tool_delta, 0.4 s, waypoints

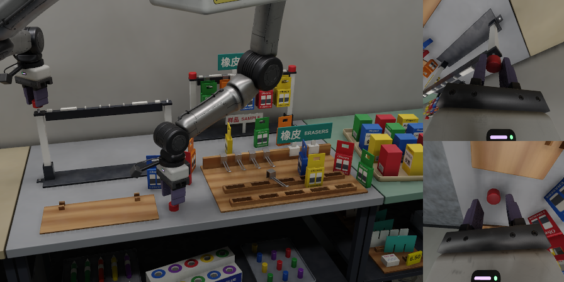R -104 686 1092, 0 100 0, -54 0 84, 45. L -500 468 1252, 0 100 0, -85 0 52, 27. Base. Camera 1583, 0 43 90, 100 0 0

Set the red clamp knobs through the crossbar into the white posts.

R497500526500500500478 L500500500500500500493 B500500499
